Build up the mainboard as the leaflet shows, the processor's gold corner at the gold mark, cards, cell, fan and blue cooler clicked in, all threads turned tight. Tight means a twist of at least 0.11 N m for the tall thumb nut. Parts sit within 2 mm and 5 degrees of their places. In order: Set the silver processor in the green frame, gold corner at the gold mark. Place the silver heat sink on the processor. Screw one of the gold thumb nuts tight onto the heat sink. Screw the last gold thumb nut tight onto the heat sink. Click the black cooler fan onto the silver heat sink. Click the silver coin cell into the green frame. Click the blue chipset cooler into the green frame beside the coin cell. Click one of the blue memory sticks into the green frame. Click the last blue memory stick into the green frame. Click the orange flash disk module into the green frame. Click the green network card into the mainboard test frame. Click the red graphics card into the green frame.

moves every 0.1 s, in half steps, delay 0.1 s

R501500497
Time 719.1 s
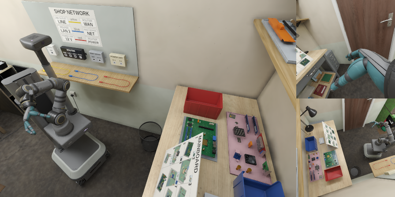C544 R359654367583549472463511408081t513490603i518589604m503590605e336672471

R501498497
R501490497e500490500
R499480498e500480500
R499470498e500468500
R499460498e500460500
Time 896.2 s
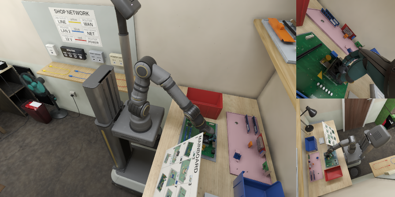C544 R577689366501600500593499464035t513514604i520562605m505562604e496596402

R496528501
R494532501501500504500t500506500i500501501m500500501
R494536501t500514498i499498500m500498500
R507504494500500500500t501520496i499496500m500495499
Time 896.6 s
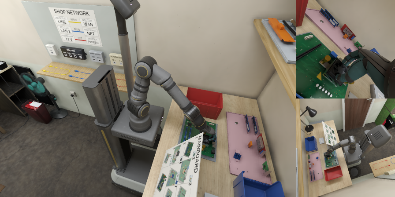C544 R577689365502600500593498464035t513512605i520559604m505560604e497596401

hold
hold
hold
hold
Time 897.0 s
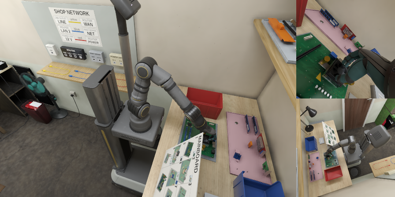C544 R578689365502600500593498464034t513510604i520557604m505555603e497596401

R501504498
R501502498t501520497i500499500m500501500
R500502498t500514498i500501500m500504501
R498500499500500502500t500511499i500503501m500505502
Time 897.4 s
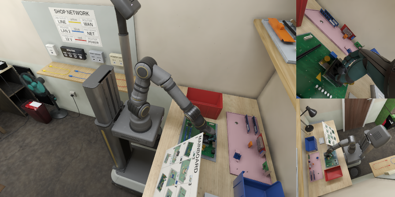C544 R578689365502600500593498464033t513511604i520557604m505555603e496596400

R498500499t500509500i500503501
R498498499499500502500t500507500i500503501m500503501
R496498499499500502500t500505499
R496496501499500504500t499504499i500503500m500502500
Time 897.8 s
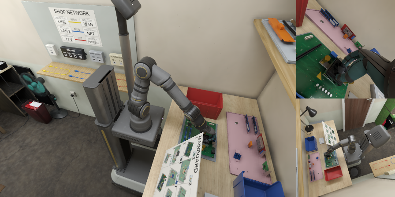C544 R577689365502600500593499464034t513513605i520559605m505559605e495596400

Rt499502500
Rm500502500
hold
R500500498
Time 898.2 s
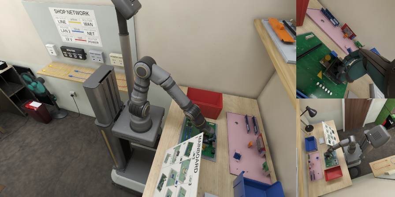C544 R577688366500600500593500464034t513516605i520563605m506562605e495595402

hold
Rt500499500i500501500m500501500
Rt500493500i500507500m500507500
Rt500489500i500511500m500510500
Rt500491500
Rm500505500
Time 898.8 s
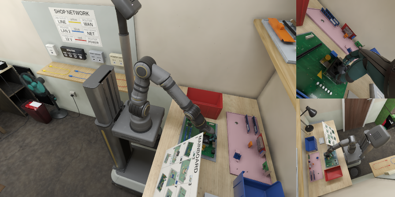C544 R576688366500600500593500464047t513510605i520569605m506569605e495595402

hold
hold
R498504500
R498510500
R498512500
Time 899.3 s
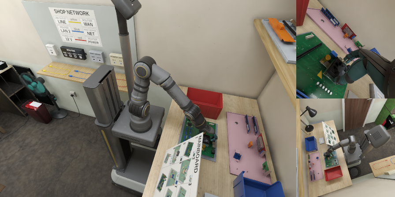C544 R576689366500600500593500464056t513505605i520574605m506574605e495595401

R500512500
R500510500
hold
hold
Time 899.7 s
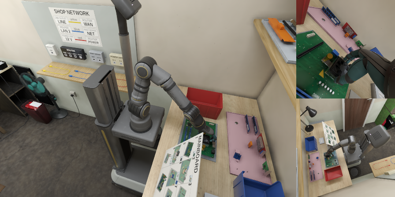C544 R576691366499600500593500464056t513505605i520574605m506574605e496596401

hold
R502500500i500498500m500499500
Rt500504500i500494500m500495500
hold
